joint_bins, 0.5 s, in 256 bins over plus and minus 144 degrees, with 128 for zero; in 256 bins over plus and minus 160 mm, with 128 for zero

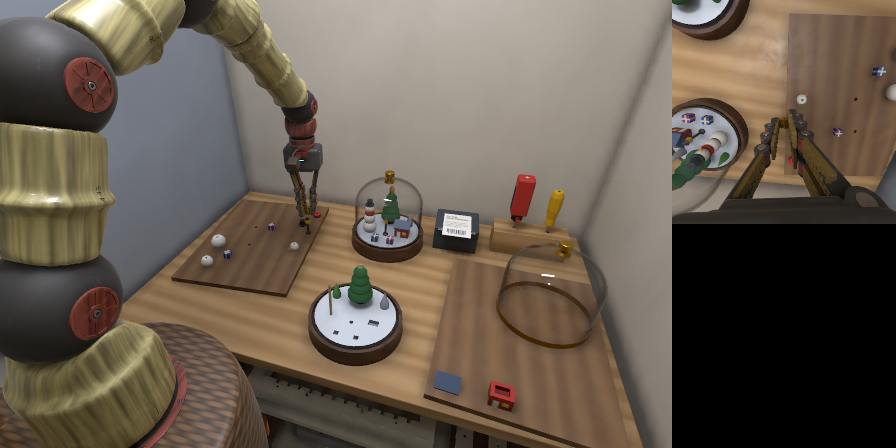R joints 5 24 34 74 1 47 -11, 671 -48 151, 0 1 -100, -10 99 1, 13. Torso joints 282. Base. Camera -164 -379 668, 81 24 -54, 27 -96 -3

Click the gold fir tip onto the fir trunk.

136 118 131 138 128 125 120 8 128 128 128 128
